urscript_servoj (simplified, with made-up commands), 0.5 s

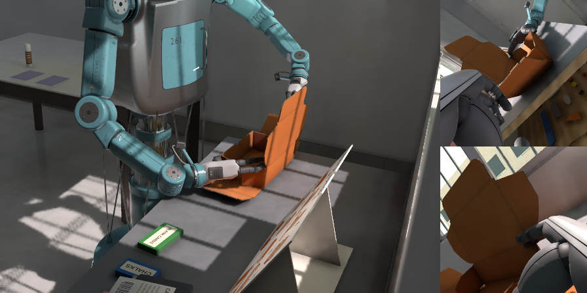R joints 13 24 -22 68 135 -53 -42, 438 -113 65, -11 98 -14, 97 14 19, 96, tips 16 -20 119, 21 112 122, 4 114 121. L joints 1 67 -26 103 124 -34 -94, 384 285 65, 28 -26 -92, -31 88 -35, 27, tips 16 -18 107, 16 -77 110, 7 -44 74. Torso joints 341. Base. Camera 1202 -1305 763, -52 74 -42, 80 59 5
right: servoj([0.2186, 0.4181, -0.3857, 1.1882, 2.3532, -0.9335, -0.7266])
right: rq_move(0)
right: set_thumb([0.016, -0.020, 0.119])
right: set_index([0.021, 0.112, 0.122])
right: set_middle([0.004, 0.114, 0.121])
left: servoj([0.0180, 1.1762, -0.4577, 1.7997, 2.1669, -0.5963, -1.6464])
left: rq_move(182)
left: set_thumb([0.016, -0.018, 0.107])
left: set_index([0.016, -0.077, 0.110])
left: set_middle([0.007, -0.044, 0.074])
set_torso([0.341])
set_base([0.000, 0.000, 0.0000])

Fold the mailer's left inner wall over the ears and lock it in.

right: servoj([0.2214, 0.4206, -0.3938, 1.1811, 2.3496, -0.9269, -0.7076])
right: set_thumb([0.017, -0.019, 0.120])
right: set_index([0.022, 0.116, 0.119])
right: set_middle([-0.002, 0.113, 0.121])
left: servoj([0.0221, 1.1755, -0.4605, 1.7988, 2.1640, -0.5970, -1.6428])
left: rq_move(67)
left: set_thumb([0.016, 0.012, 0.123])
left: set_index([0.015, -0.106, 0.124])
